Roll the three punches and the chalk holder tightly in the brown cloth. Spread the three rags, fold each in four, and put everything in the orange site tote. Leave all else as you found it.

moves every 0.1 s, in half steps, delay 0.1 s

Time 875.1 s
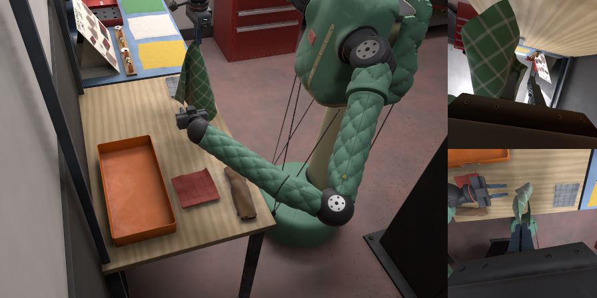C546 R485688560500600500456500590002e486623686 L473749541471531591405500470023e596740423

L489506539
L493502529
L498500517
L499498507
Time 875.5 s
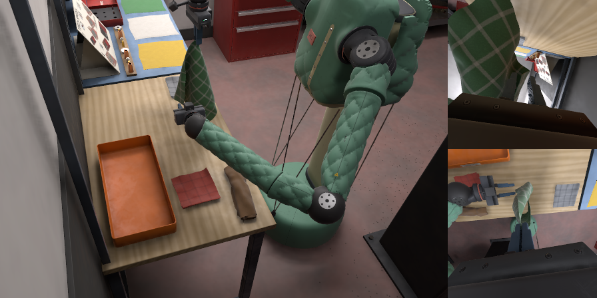C546 R485688560500600500456500590002e486623686 L471750548471531591405500470023e590741426

L502498504
hold
hold
hold
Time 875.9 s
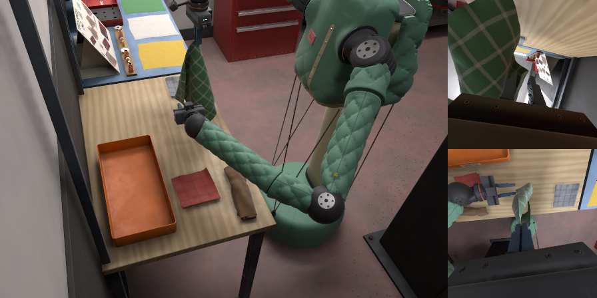C546 R485688560500600500456500590002e486623686 L471750548471531590405500470023e590741426

hold
hold
hold
hold
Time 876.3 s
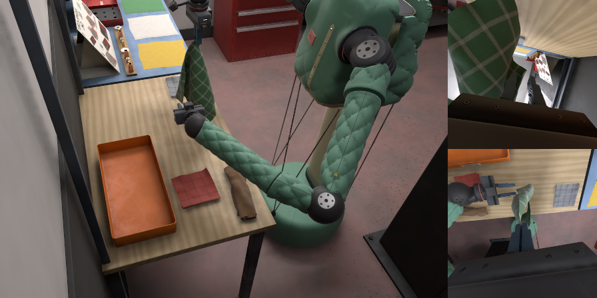C546 R485688560500600500456500590002e486623686 L471750548471531590405500469023e590741426

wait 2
L502498504
L500500508
L497504516
L494506522
L493508526
